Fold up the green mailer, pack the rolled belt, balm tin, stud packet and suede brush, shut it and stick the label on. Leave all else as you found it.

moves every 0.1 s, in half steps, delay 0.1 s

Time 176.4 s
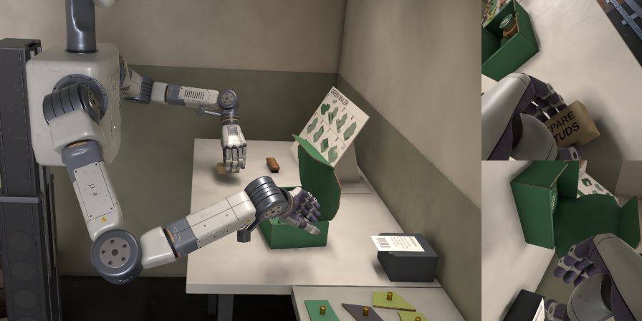C520 R551654555580558515482500598029t515525624i521569625m504569625r488570621l472572609e447648498 L500674699500600500476500597040t516483624i521428625m504427625r487428621l472410609e417622739

L552470395500474500500
L552470392500472500500
L549468396500470500500
L549468396498470499500
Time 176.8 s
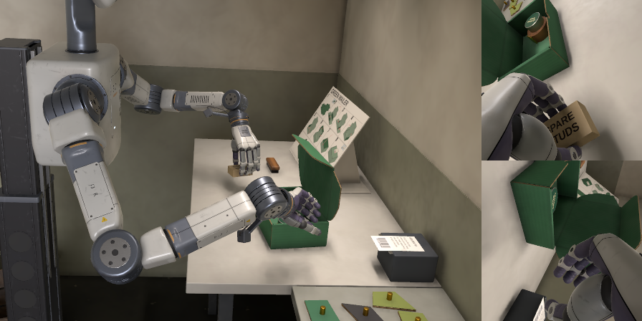C520 R552654555580558515482500598029t515525624i521569625m504569625r488570621l472572609e447648498 L510668678499600500458500591040t515483624i521428625m504427625r487428621l472410609e427629734

L551466397498470499500
L551466397500472500500
L549468396501472498500
L550476394501476498500
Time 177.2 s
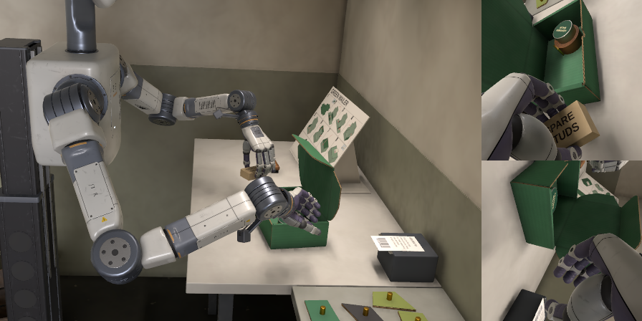C520 R552654555580558515482500598029t515525624i521569625m504569625r488570621l472572609e447648498 L520661657499600500441500580040t515483624i521428625m504427625r487428621l472410609e441635724

L550484394498480499500
L553496394498488499500
L550508401
L532508436
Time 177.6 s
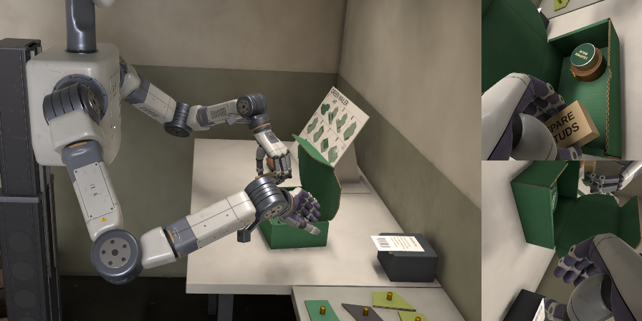C520 R552654555580558515482500598029t515525624i521569625m504569625r488570621l472572609e447648498 L531659636500600500431500573040t515483624i521428625m504427625r487428621l472410609e457639709

L513504475
Lt498485497r501502500
hold
L499500502
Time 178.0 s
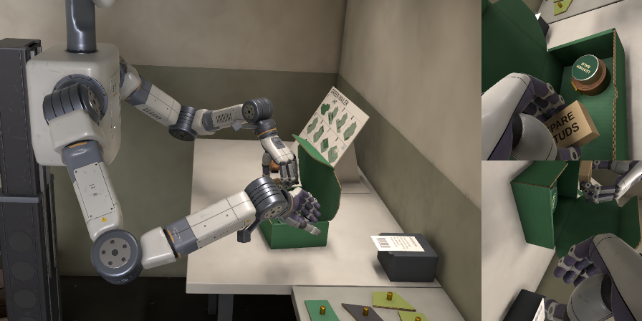C520 R551654555580558515482500598029t515525624i521569625m504569625r488570621l472572609e447648498 L534660630500600500432500573040t515483624i521428625m504427625r488427622l472410609e462639702

hold
L500504500
L499526502500498500500
L499550502
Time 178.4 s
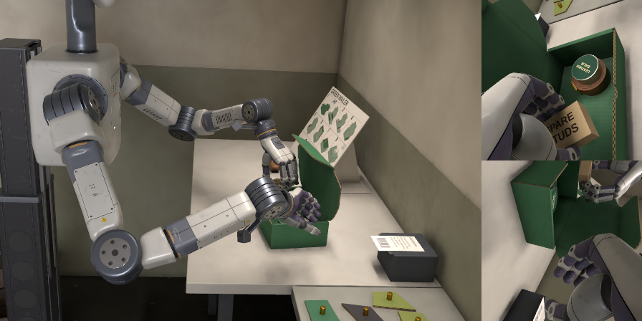C520 R552654554580558515482500598029t515525624i521569625m504569625r488570621l472572609e447648498 L534661630500600499431501573040t514483624i521428625m504427625r488427622l472410609e462639702

L498564499t501485498i500507499
L501564498
L500564500
L500558500
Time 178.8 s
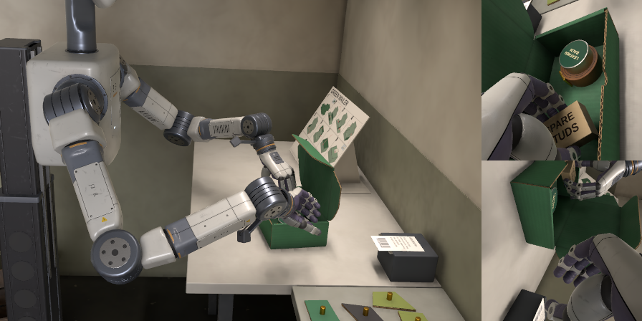C520 R552655555580558515482500598029t515525624i521569625m504569625r488570621l472572609e447648498 L534673630500600500431500572040t515483624i521428625m504427625r488427622l472410609e459643701

L500544500
L500530500
L500514500
hold
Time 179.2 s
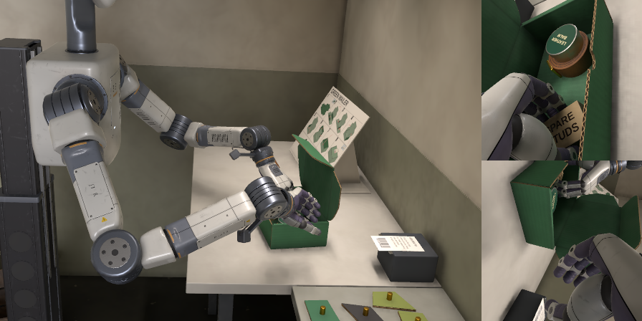C520 R552654555580558515482500598029t515525624i521569625m504569625r488570621l472572609e447648498 L534681630500600500431500572040t515483624i521428625m504427625r488427622l472410609e456646700

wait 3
Lt500492499i500504499m500502499r500501500
Lt499500500i500501500m500501500r500501500
Lt500502500i500498500m500498500r500498500l500498499
Lt500504500i500496500m500496500r500495500l500496498
Lt500507500i500490500m500490500r500492500l500494498
Lm500492500r500492500l500496498
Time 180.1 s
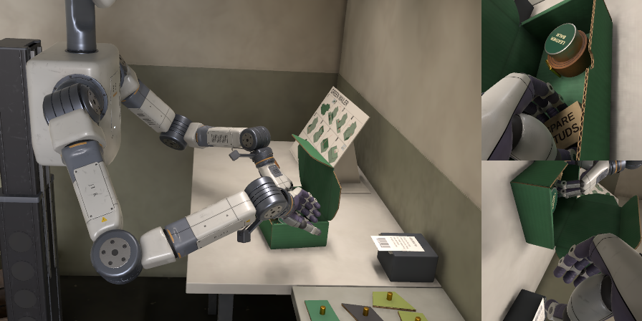C520 R552654554580558515482500598029t515525624i521569625m504569625r488570621l472572609e447648498 L534682630500600500431500572045t515485625i521426625m504425625r488425622l473410609e456647700

Lt500502500i500495500l499499500
Lm500499500l500503501
Ll499504501
Ll500506501
hold
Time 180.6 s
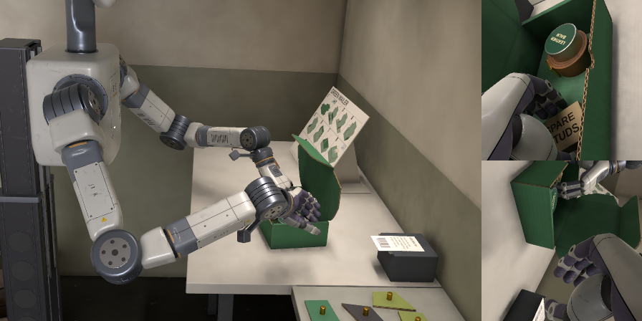C520 R552654554580558515482500598029t515525624i521569625m504569625r488570621l472572609e447648498 L534682630500600500431500572057t515489625i521418625m504418625r488417622l472411609e456647700

hold
L500492500
L500476500
L500454500
L500434500
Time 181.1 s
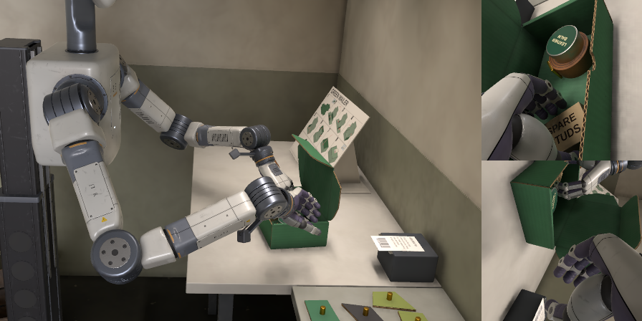C520 R552654555580558515482500598029t515525624i521569625m504569625r488570621l472572609e447648498 L533680630500600500431500572056t515489625i521418625m504418625r488417622l473415610e456646700

L500420500
L500416500
L500434528504494501500
L501462578510482498500
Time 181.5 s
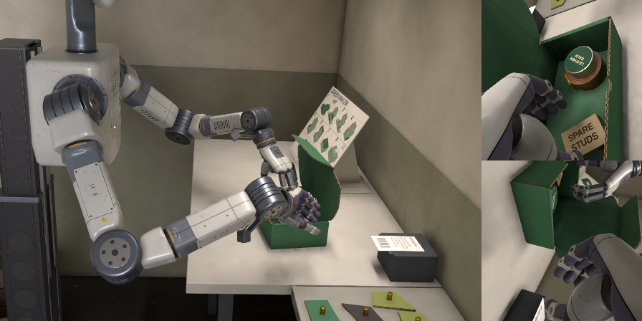C520 R552654555580558515482500598029t515525624i521569625m504569625r488570621l472572609e447648498 L533665630501600500431501572056t515489625i521418625m504418625r488417622l473415610e460641702

L502486618514472496500
L500498632518466494500
L505502633521460494500
L509506631523456493500
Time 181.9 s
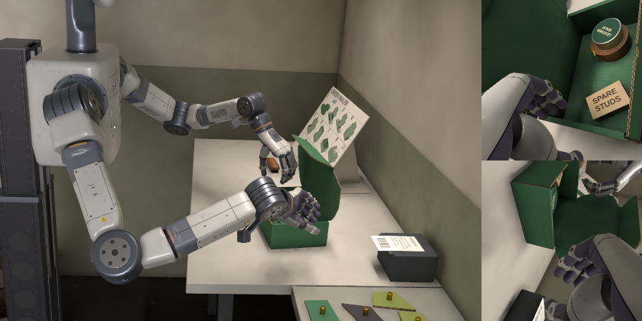C520 R551654555580558515482500598029t515525624i521569625m504569625r488570621l472572609e447648498 L534660650503600508420497560056t515489625i521418625m504418625r488417622l473415610e455637712

L511508628523454493500
L512510631525452492500
L512510631525452492500
L512510631525452492500
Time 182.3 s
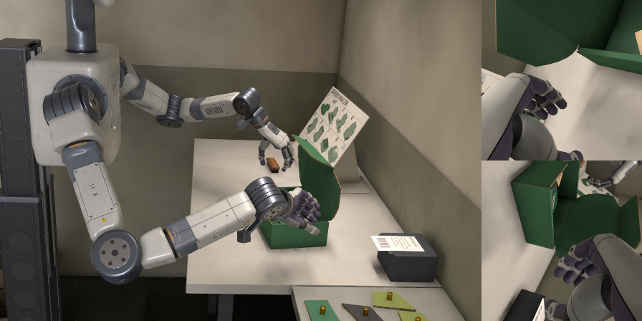C520 R552654554580558515482500598029t515525624i521569625m504569625r488570621l472572609e447648498 L536661677502597525405494531056t515489625i521418625m504418625r488417622l473415610e448634720

L512512631523454493500e482484522
L512512631522460492500e484482523
L510512633518468494500
L508516633514476496500
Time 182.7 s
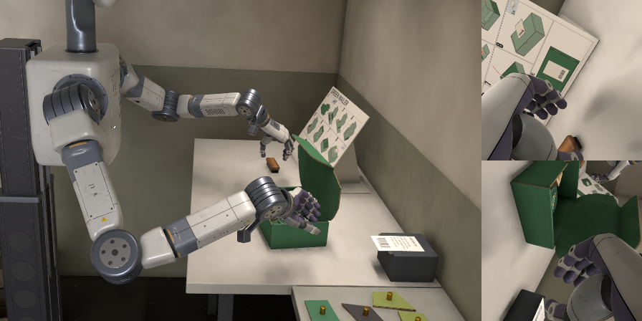C520 R552654554580558515482500598029t515525624i521569625m504569625r488570621l472572609e447648498 L538663704497592540400497499056t515489625i521418625m504418625r488417622l473415610e444631725

L505528617510484498500
L503548585507490498500
L501548550504494498500
L502528520
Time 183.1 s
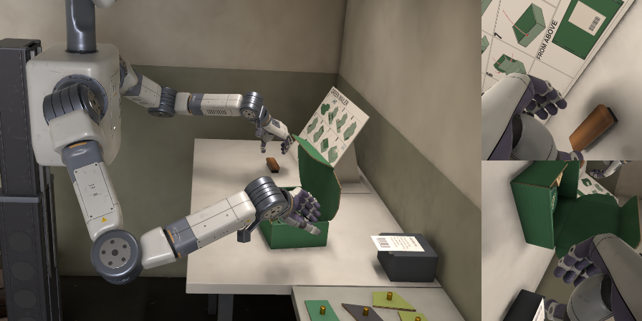C520 R551654555580558515482500598029t515525624i521569625m504569625r488570621l472572609e447648498 L539669728493589545401500485056t515489625i521418625m504418625r488417622l473415610e440630729

L502508504
hold
hold
L501522496t500496500i500505500m500505500r500505500l500504500
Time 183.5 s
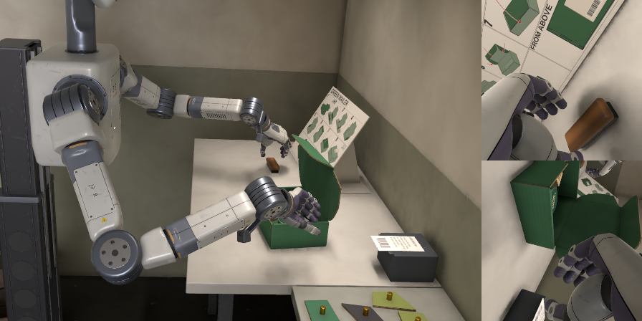C520 R552654554580558515482500598029t515525624i521569625m504569625r488570621l472572609e447648498 L539672731493588546401500484056t515489625i521418625m504418625r488417622l473415610e439630728

L502544494
L501554493t500496500i500505500m500505500r500505500
L501546498t500496500i500505500m500505500r500505500l500503500
L500530500t500496500i500505500m500505500r500505500l500503500
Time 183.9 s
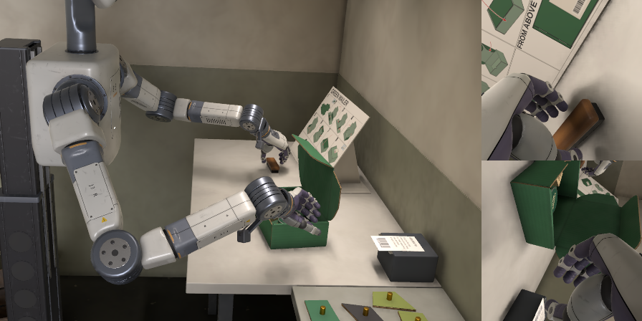C520 R552654554580558515482500598029t515525624i521569625m504569625r488570621l472572609e447648498 L539679730493588546401500484048t515486625i521422626m504422625r488422622l473419610e439633727

Lt500496500i500505500m500505500r500506500l500503500
L500500500t500495500i500505500m500505500r500506500l500503500
Lt500495500i500506500m500505500r500506500l500503500
Lt500495500i500506500m500505500r500506500l500503500
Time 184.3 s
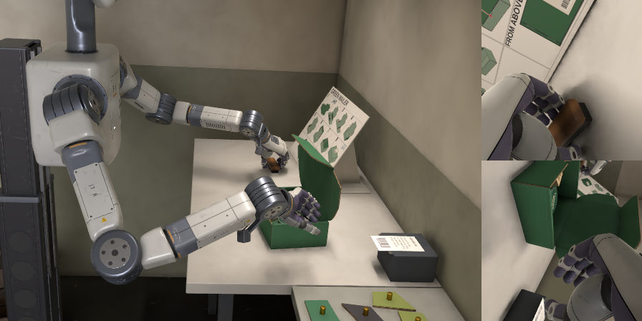C520 R551654554580558515482500598029t515525624i521569625m504569625r488570621l472572609e447648498 L539683730493589546401500484038t515481625i521428626m504428625r488428622l473422610e439634726

Lt500495500i500506500m500505500r500506500l500504500
Lt500495500i500506500m500505500r500506500
Lt500499500i500506500m500501500r500501499l500504500
Lt500497499i500502499m500501499r500502499l500508500
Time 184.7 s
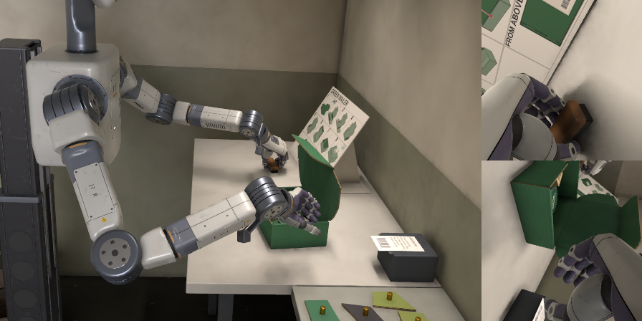C520 R552654554580558515482500598029t515525624i521569625m504569625r488570621l472572609e447648498 L539683730493588546401500484028t515478625i521434626m504434626r488435622l472427610e439634726

Lt500491498i500503499m500502499r500502499l500511500
Lt501484497i500505498m500503499r500501500
L500496500t501483496i500507498m500504499r500502500
L499472494
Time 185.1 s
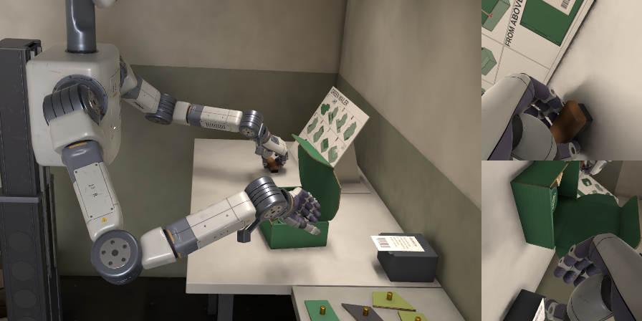C520 R552654555580558515482500598029t515525624i521569625m504569625r488570621l472572609e447648498 L539683730493588546401500484027t515477625i521436625m504434625r488435622l472437610e439634726

L498446483500502500500i499508498m501505499r500503499
L495438449500506500500r500504499
L488448413500512500500l500501500e511492499
L487456389500514500500
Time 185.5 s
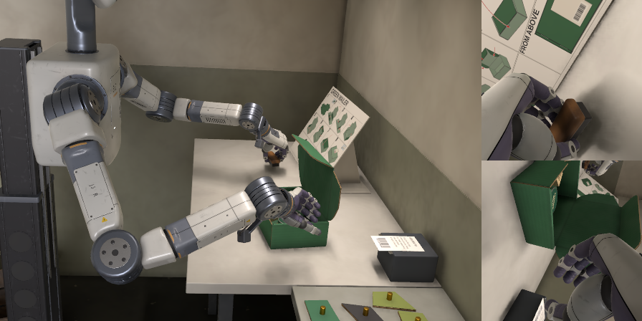C520 R552654555580558515482500598029t515525624i521569625m504569625r488570621l472572609e447648498 L539675726494588546401500486026t516475624i521435626m504434626r487436622l472438610e439633727

L487460386500516500500
L489468380499516502500
L494472381500516503500
L499478378502516501500t498485496m500505498
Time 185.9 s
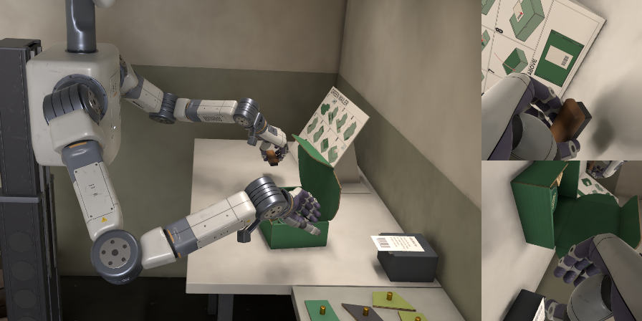C520 R552654555580558515482500598029t515525624i521569625m504569625r488570621l472572609e447648498 L536667703499589547400501497026t516476624i521435626m504434626r487436622l472439610e443634724

L502482378500516500500
L502484378500516500500
L502484378499516502500e551512444
L501486379500516500500
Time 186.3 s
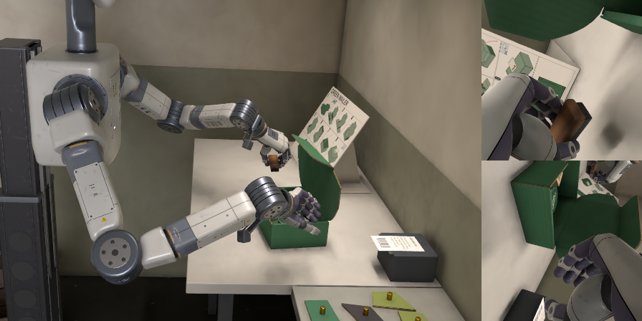C520 R552654554580558515482500598029t515525624i521569625m504569625r488570621l472572609e447648498 L537663678504588547400500508026t516476624i521436626m504434625r487436622l472439610e452638714

L501486379500516500500
L501486379499516502500
L506484379499516502500
L517490382500514500500
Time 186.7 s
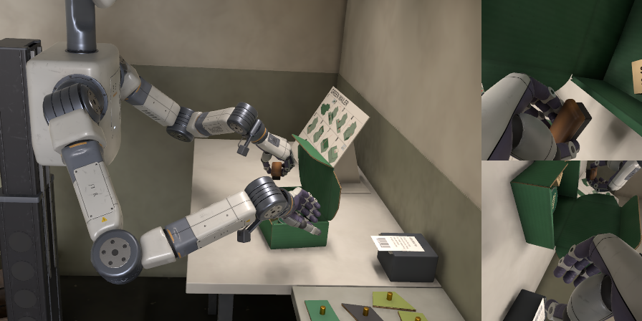C520 R552654555580558515482500598029t515525624i521569625m504569625r488570621l472572609e447648498 L537660654509588546402500519026t516476624i521436626m504434625r487436622l472439610e462641700

L528498383500510500500e548492413
L544510389500506500500e546488409
L555514401
L541512438
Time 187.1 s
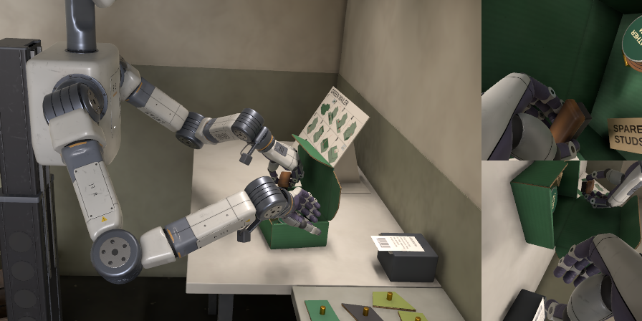C520 R552654555580558515482500598029t515525624i521569625m504569625r488570621l472572609e447648498 L542659631512588545404499526026t516476624i521436626m504434625r487436622l472439610e472639683

L517504476
hold
hold
L499500502
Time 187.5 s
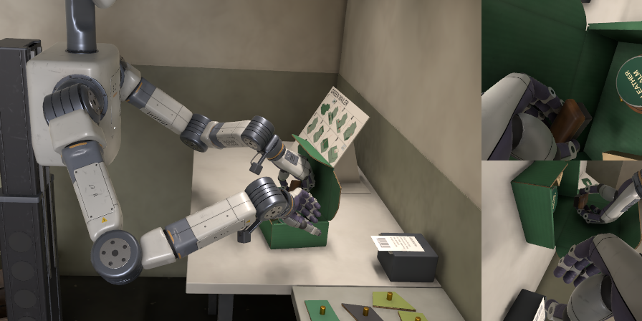C520 R552654554580558515482500598029t515525624i521569625m504569625r488570621l472572609e447648498 L548660622512588545404499526026t516476624i521436626m504434625r487436622l472439610e475638674

hold
L500504500t497485497
L499526502
L499550502
